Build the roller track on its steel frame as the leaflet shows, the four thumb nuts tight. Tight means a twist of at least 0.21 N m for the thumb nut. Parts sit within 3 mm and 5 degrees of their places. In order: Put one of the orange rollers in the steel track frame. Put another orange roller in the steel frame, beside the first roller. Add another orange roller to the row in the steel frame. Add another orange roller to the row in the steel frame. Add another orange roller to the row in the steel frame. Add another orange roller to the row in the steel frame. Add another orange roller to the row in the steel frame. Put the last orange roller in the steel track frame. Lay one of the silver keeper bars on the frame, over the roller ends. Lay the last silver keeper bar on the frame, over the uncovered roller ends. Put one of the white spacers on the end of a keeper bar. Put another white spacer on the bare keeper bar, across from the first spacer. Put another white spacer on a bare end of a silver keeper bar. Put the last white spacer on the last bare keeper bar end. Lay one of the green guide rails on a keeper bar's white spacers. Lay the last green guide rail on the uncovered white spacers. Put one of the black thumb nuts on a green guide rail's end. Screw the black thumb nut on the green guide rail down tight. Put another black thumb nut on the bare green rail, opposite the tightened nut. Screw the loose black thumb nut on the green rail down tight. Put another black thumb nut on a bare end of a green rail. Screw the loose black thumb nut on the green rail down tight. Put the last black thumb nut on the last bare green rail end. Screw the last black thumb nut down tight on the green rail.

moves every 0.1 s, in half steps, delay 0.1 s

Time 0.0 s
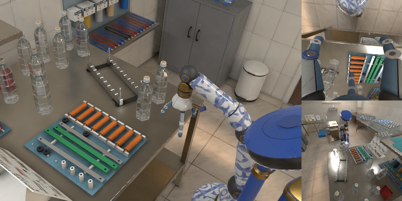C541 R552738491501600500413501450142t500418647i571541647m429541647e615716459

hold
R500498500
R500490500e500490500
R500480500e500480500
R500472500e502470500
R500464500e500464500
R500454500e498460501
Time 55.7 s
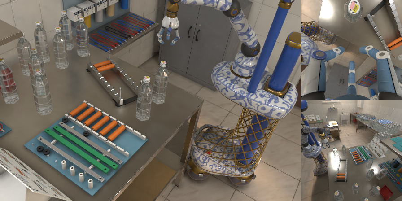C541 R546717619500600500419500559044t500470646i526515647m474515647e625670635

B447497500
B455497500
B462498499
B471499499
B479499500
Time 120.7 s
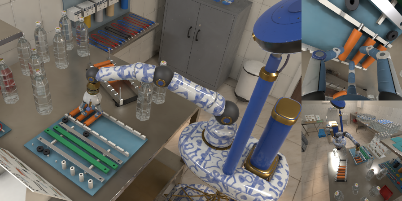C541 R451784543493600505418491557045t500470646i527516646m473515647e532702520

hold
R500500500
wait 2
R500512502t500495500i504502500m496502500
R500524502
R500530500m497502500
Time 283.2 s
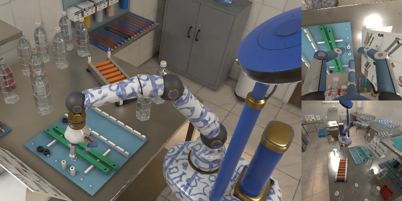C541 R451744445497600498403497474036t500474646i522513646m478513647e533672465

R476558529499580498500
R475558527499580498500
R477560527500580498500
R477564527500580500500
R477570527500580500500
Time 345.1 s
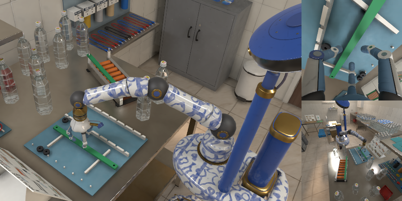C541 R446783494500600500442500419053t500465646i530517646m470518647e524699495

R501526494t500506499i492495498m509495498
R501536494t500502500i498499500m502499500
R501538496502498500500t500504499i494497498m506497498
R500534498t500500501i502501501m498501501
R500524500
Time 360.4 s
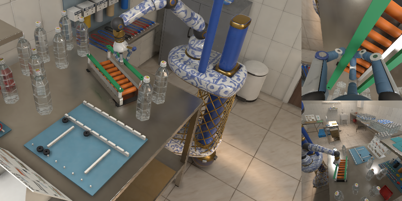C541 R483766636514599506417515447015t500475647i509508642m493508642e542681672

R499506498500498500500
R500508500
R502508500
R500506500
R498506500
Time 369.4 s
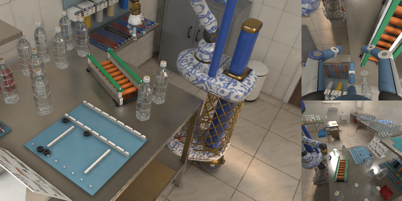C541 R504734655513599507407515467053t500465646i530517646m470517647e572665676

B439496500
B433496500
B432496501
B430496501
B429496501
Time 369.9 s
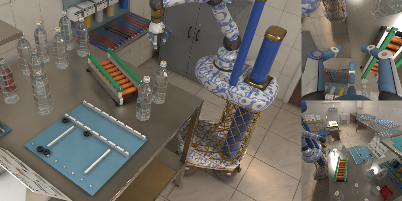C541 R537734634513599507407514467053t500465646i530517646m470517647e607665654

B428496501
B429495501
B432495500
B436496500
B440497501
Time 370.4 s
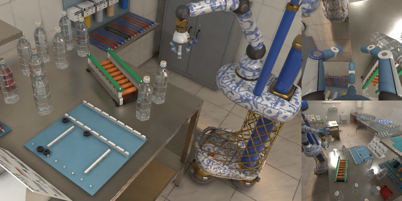C541 R566733617513599507407514467053t500465646i530517646m470517647e633665638

B444497501
B451497500
B458497500
B465498500
B473498500
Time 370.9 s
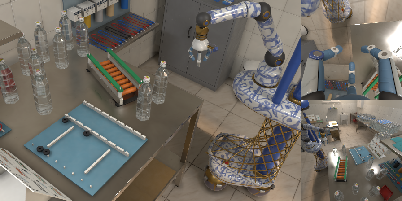C541 R588734602513599507407514466053t500465646i530517646m470517647e657665623

B481499500
B490499501
B497501500
B500503500
B501505500
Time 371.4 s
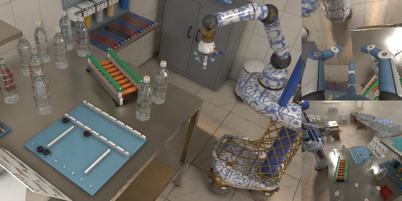C541 R594733598513599507407514466053t500465646i530517646m470517647e664665618

B501508500
B501512500
B501515501
B501517501
B501520500
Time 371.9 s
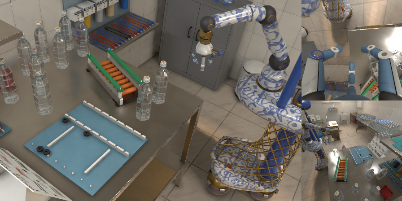C541 R590734593513599507407514466053t500465646i530517646m470517647e661665614

B501523500
B501526501
B502528501
B502530501
B502533501
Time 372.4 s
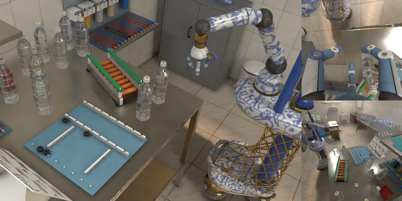C541 R581734581513599507407514466053t500465646i530517646m470517647e651665601

B502535501
B502537501
B502540500
B502542500
B502543501
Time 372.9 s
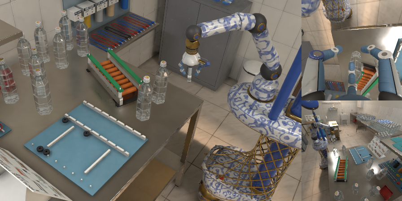C541 R570734567513599507407514466053t500465646i530517646m470517647e641665589

B502545502
R500500500 B502547501
B503548501
B503550501
B503550501
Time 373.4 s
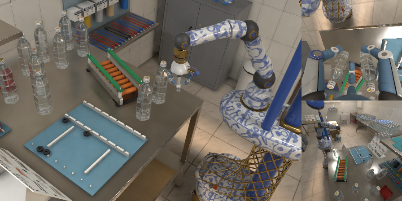C541 R555734546513599507407514465053t500465646i530517646m470517647e626665569

B502551501
B502552502
B503552502
B503553501
B503553501
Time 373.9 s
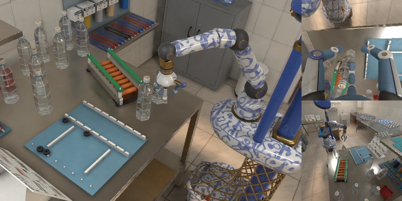C541 R538734524513599507407514465053t500465646i530517646m470517647e609665547

B503553501
B503554501
B502553501
B502552502
B503551502
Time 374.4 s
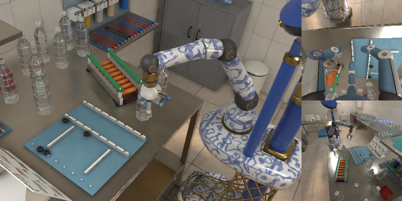C541 R519734498513599508408514464053t500465646i530517646m470517647e589665519

B503551501
B503551501
B502549501
B502547501
B502546501
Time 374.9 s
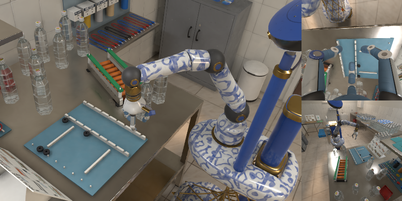C541 R503734476513599508408514464053t500465646i530517646m470517647e573665498

B503545501
B502543501
B502541501
B502539501
B502537501
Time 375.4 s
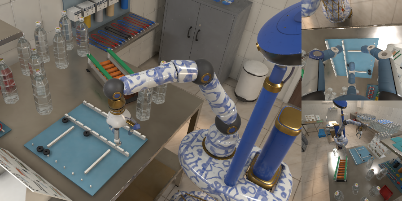C541 R491734459512599508408514464053t500465646i530517646m470517647e561665483

B502535501
B502532501
B502530501
B501528500
B501525500
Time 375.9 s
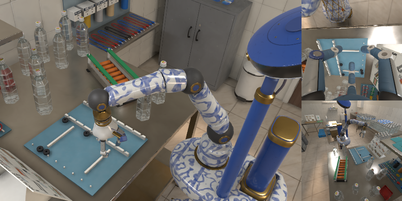C541 R479734443513599508408515463053t500465646i530517646m470517647e549665465

B501523501
B501520501
B501517500
B501514500
B501511500
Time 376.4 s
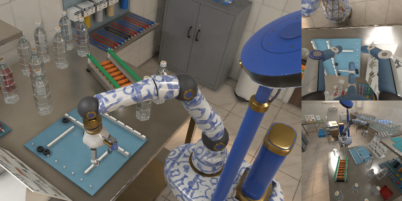C541 R474734435512599508408514463053t500465646i530517646m470517647e543665458

B500508500
B500505500
hold
hold
hold
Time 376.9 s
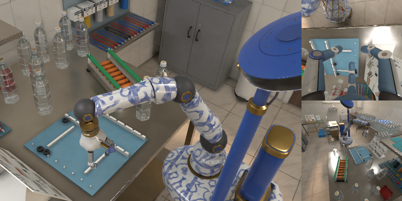C541 R472734433512599508408514463053t500465646i530517646m470517647e541665455

hold
R493508519500502500500t500502500i499499500m502499500
R488518540500504502500t500504500i497498500m504497500
R478532569500508502500t500504500
R471542590501510502500t500504500i497498500m503498500
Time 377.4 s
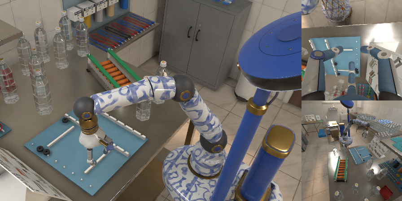C541 R470736439512599507407514465048t500468646i528516646m473516647e541665457

R466550603501514504500t500501500m503499499
R464552609500516506500t500509498i489494497m512493496
R464552609500518506500t500500501i500500501m501500500
R466556609500518506500t500507498i492496497m508496497
R465558607500520508500t500497501i503502502m495503502
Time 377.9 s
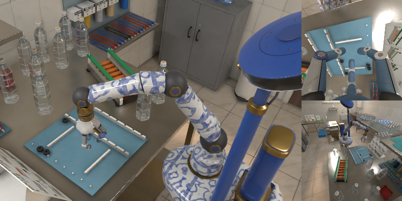C541 R461752470509599506402510480034t500474646i522513645m480512645e534670467

R467558607500520508500
R465560607499520506500
R465560605499520506500
R466564603500518506500
R466568601500518506500
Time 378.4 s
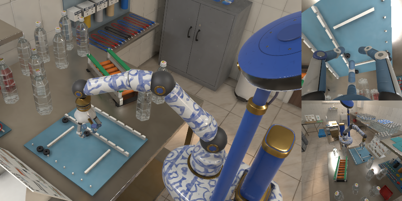C541 R452768498505600503400505498040t500471647i524514647m476514647e525680479

R469572591500516506500
R474572580500512506500
R482562553499508504500
R489546526499504504500
R495524511
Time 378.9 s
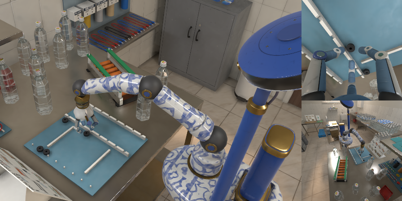C541 R447784515503600502400503508040t500471647i524514647m476514647e518693488

R500506502
hold
hold
hold
hold
R501512496502500499500
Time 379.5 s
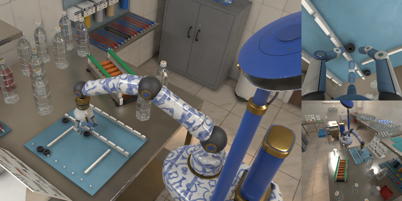C541 R446786516502600502400501508040t500471647i524514647m476514647e517694489

R503524495
R503530495502502499500
R502526499
R500524500
R500520500
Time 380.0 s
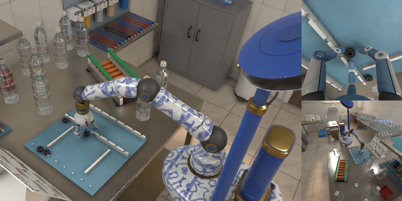C541 R447792515503600504400502509040t500471647i524514647m476514647e516696488

R501512502
hold
R500500500
Rm499500500
Rt500503500i497498500m502498500
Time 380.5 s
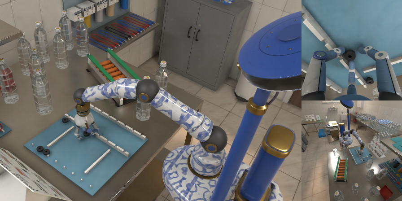C541 R447795515503600504400502509040t500471647i524514647m476514647e515697489

Rt500505500i495497500m504497500
Rt500505500
Rt500505500i495497500m504498500
Rt500505500i496497500m504498500
Rt500501499i498499499m501499499
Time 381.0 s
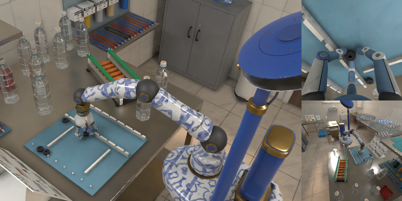C541 R447795515503600504400502509029t500477647i518511647m480512647e515697489

Rt500507497i491495495m509494495
Rt500511495i486492492m515491492
Rt500512495i487492493m515491493
Rt500514493i485491491m518489490
Rt500515493i484491491m518488490
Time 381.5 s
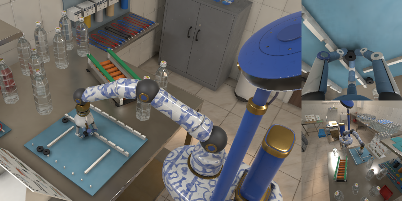C541 R447795515503600504400502509022t500479646i515508645m482511645e515697489

hold
hold
R502478500
R503452503500502500500
R511420513500508500500
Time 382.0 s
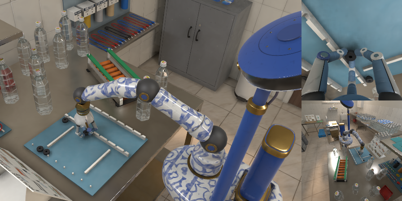C541 R447792515503600504400502509022t500480646i514508645m482511645e516696489

R522400528500514500500
R538392547500520500500t500516493i483491490m519486489
R550398562498526500500t500518491i480490488m521485487
R561408577498530500500t500520489i478488485m524483484
R565420587500532500500t500521489i477487484m525483483
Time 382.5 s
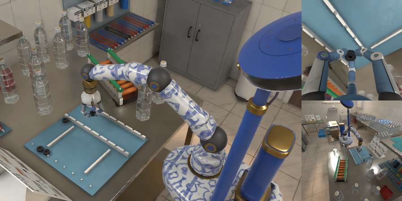C541 R456766526502600503404501527022t500480646i514508645m482511645e525684490

R570428592500534500500
R573436595499536498500
R578444600499536498500
R577452602500538500500
R579458603500538500500t500518491i480489488m523484486
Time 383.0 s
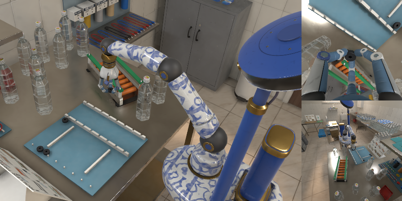C541 R475748552503600502417502556021t500480645i513508644m482510645e536677498

R579466603500536498500t500514494i485492492m517487490
R582476607500536498500t500517492i483491490m520485488
R582486607500534498500t500516492i484491490m519486488
R581502605500532498500t500518491i481489488m522485486
R579520605500530498500t500516492i484491490m519486488
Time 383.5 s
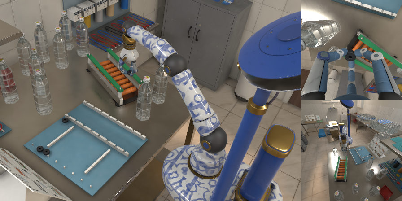C541 R497741579504600500440502580022t500480646i513508644m481510646e542681511

R569548594500526500500t500518491i482490489m522485486
R556570574502520500500t500520489i479488486m525483483
R532568543502514499500t500521488i478487485m526483482
R514554518502510499500
R503528505t500521489
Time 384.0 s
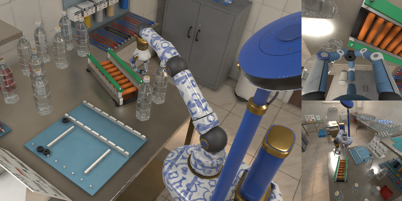C541 R512756598505600499457503590021t500480645i513508644m481510646e546692525

R500510500t500518491i481489488m524484485
Rt500517492i482490489m522485486
Rt500514494i486492492m518487489
hold
Rt500515493
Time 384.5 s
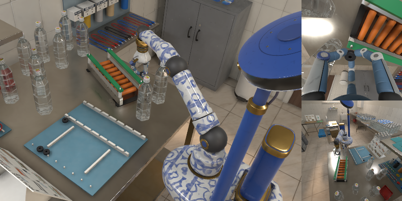C541 R512758598505600500458502591022t500479646i513508644m481510646e546693525

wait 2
R500502500
R500506498
R499510498
R498510500
R498510500499500498500
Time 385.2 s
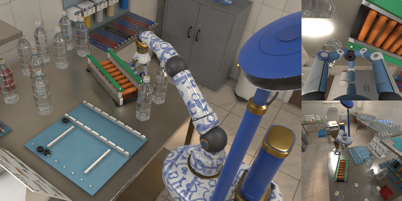C541 R512760598505600500458502591022t500479646i513508644m481510646e546692525

R498510500
R499510498
R499510498
R498510500
R498510500500500498500
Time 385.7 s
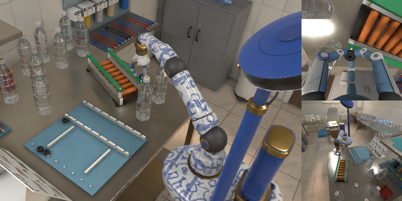C541 R512763598506600499458503591022t500479646i513508644m481510646e545694526

R500510500
R500510500i487492493
R502510500
R501510502
R503510503
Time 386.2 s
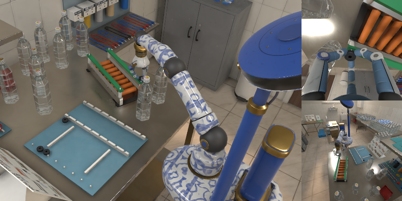C541 R512765598507600499458503591022t500479646i514508645m481510646e544695526

R503510503
R502510500
R500510500t499517491i484491490m520485487
R500510500t499520490i481489488m522484485
R502514500t499522489i479488486m525482483
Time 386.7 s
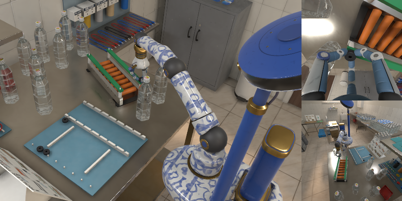C541 R512768598507600500458503591022t500480646i514508645m482510645e544695526

R502500500t499521488m525482482
Rt499521488
R502500500t499521488
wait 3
Rt500513494i487493493m516488491
R502502500t500502499i497499499m503498499
Rt500499500i501500500m499500500
R502500500498498500500t500499500i501500500m499501500
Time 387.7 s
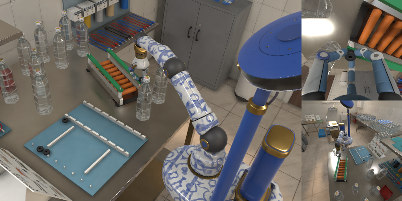C541 R512768598507600500458503591024t500479645i515508645m481511646e544695526

R502500500497484497500t500499500i501500500m499501500
R504498501498468493500t500498500i502501500m498501500
R504494501494446490500t500494500i507504500m496502500
R504492501488426489500t500493501i509505501
R502496500487414493500t500496501i507505501m497502501
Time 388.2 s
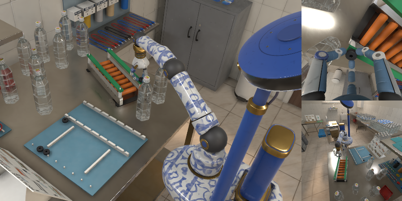C541 R512767598511599499438508578031t500475646i519510645m479512646e544698527

R502498499486408497500i503503501
R500498498486406498500
R500500500485408500500m499501500
R500502500487410501500
R500500500489418501500
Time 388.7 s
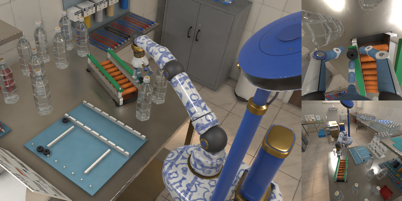C541 R513766598516599497401516506041t500471647i525515646m476514647e545701530

R500498500491438502500
R500500500494458500500
R500500500496480499500
hold
R500500500
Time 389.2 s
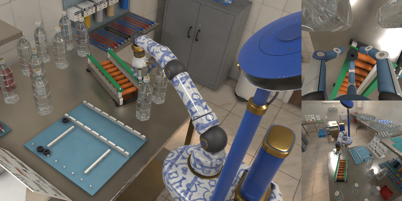C541 R513766598516599498411513456042t500471647i525515646m475515646e546701530

hold
hold
hold
R500498500500494502500t500505500i496497500m504497500
R500496500500488502500t500510500i491495500m509495500
R500500500500488500500t500505499i493496498m507496498
